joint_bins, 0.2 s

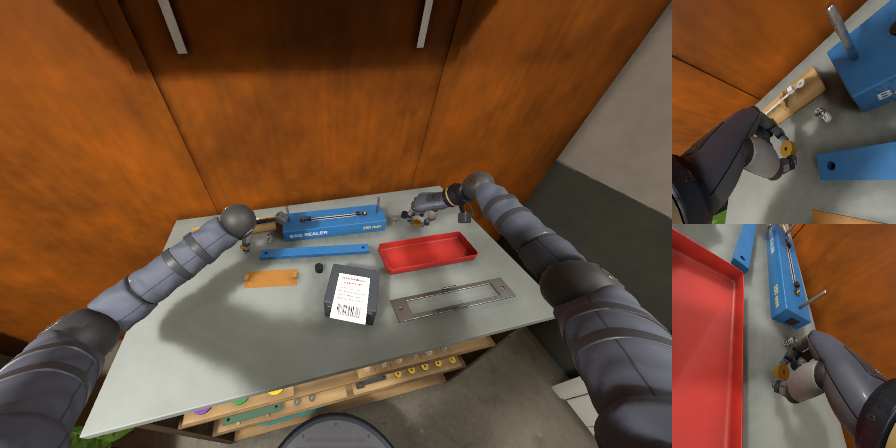R joints 64 34 -53 49 93 -66 -73, 699 -280 24, 19 -2 -98, 35 94 5, 11, tips 15 30 124, 15 65 125, 7 45 63, -10 43 56, -22 41 51. L joints 47 39 -50 100 18 -96 60, 591 280 29, -3 19 -98, -91 -41 -5, 12, tips 16 -28 124, 16 -64 125, 7 -45 62, -10 -42 56, -22 -41 51. Torso joints 629. Base. Head 0 43. Camera 133 0 546, 73 0 -68, 0 -100 0

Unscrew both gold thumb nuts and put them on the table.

129 128 119 124 136 133 124 0 128 122 130 127 134 130 128 128 128 128 128 128 128 128 128 125 128 127 126 126 132 129 0 128 135 130 127 121 131 128 128 128 128 128 128 128 128 128 128 128 128 128 128 128
